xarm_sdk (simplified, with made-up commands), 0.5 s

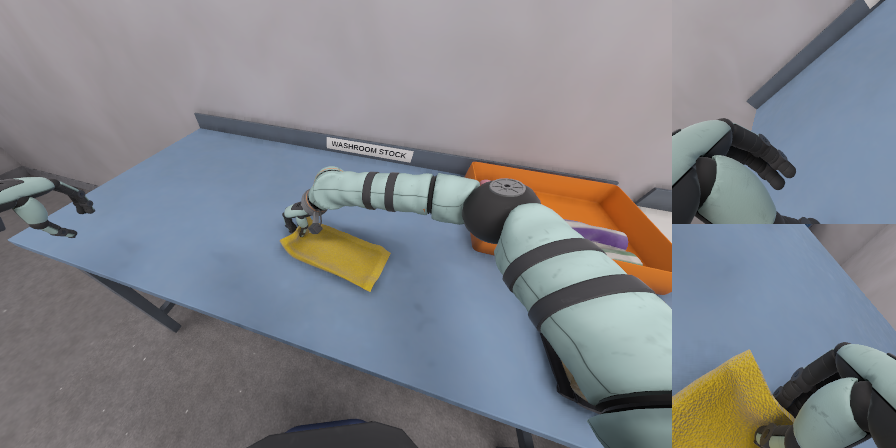R 603 48 834, 0 0 -100, 51 86 0, 6, tips 13 28 105, 18 47 105, 3 46 106. L 500 403 1013, 18 0 -98, -98 1 -18, 36, tips 13 -15 105, 17 -63 105, 3 -63 105. Base. Head -6 34. Camera 190 -7 1296, 68 -8 -73, -10 -100 2
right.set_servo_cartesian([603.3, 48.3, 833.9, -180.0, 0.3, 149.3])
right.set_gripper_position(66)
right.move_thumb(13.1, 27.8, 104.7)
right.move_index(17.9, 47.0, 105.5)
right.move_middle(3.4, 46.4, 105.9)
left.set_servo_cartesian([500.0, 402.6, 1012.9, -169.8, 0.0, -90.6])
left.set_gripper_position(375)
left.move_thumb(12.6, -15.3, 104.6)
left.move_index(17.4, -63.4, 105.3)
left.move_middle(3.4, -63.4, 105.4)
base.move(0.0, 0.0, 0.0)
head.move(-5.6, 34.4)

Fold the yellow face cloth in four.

right.set_servo_cartesian([593.1, 30.9, 860.2, -183.6, 0.0, 149.2])
right.set_gripper_position(0)
right.move_thumb(12.7, 30.5, 104.0)
right.move_index(17.8, 44.2, 104.6)
right.move_middle(3.5, 45.0, 105.4)
left.set_servo_cartesian([499.9, 402.7, 1012.7, -169.8, 0.0, -90.6])
left.set_gripper_position(379)
left.move_thumb(12.7, -15.0, 105.1)
left.move_index(17.3, -63.7, 105.4)
left.move_middle(3.4, -63.3, 105.5)
base.move(0.0, 0.2, 0.0)
